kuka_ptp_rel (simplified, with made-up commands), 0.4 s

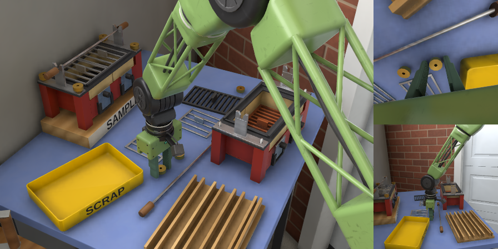R joints -12 47 98 0 35 -16, 877 172 3, 0 0 -100, -47 88 0, 35. Torso joints 560. Base. Camera 65 416 797, 74 -29 -60, -35 -94 1

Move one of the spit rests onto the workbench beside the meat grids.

PTP_REL {A1 0.00, A2 -0.49, A3 -0.02, A4 0.00, A5 0.47, A6 0.00}
GRIP(34.5)
